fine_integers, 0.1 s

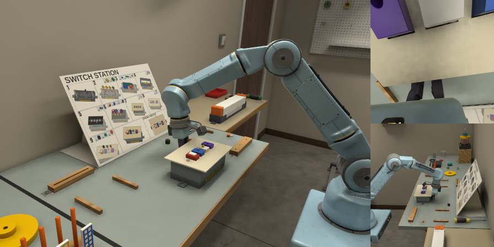R 563 191 30, -18 0 -98, -3 100 0, 14. Camera 125 903 437, 49 -80 -34, -84 -54 5
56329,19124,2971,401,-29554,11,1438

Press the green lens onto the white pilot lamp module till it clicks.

56885,20008,6301,1925,-29586,117,0
